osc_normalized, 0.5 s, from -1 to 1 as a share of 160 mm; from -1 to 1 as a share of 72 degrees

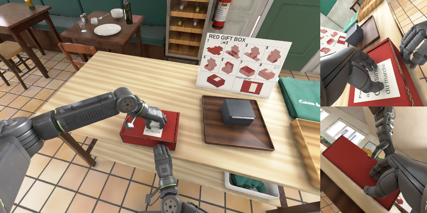R 379 14 812, 81 18 -56, 55 12 83, 26, tips 13 20 104, 18 59 106, 3 58 105, -11 59 102, -23 61 91. L 464 19 875, 2 -1 -100, -13 99 -1, 34, tips 11 -15 105, 18 -61 105, 3 -63 105, -11 -64 102, -23 -66 92. Base. Head 0 50. Camera 128 0 1417, 64 0 -77, 0 -100 0

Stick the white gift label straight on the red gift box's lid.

[0.000, 0.000, 0.000, 0.000, 0.000, 0.000, 0.35, 0.000, 0.000, 0.000, 0.000, 0.000, 0.000, 0.000, 0.000, 0.000, 0.000, 0.000, 0.000, 0.000, 0.000, 0.000, -0.118, 0.062, 0.005, 0.004, 0.003, -0.134, 0.12, 0.008, -0.008, -0.004, -0.001, -0.014, 0.000, 0.003, -0.005, 0.006, 0.000, 0.000, 0.000, 0.000, 0.000, 0.000, 0.000, 0.000, 0.000, 0.000, 0.000]
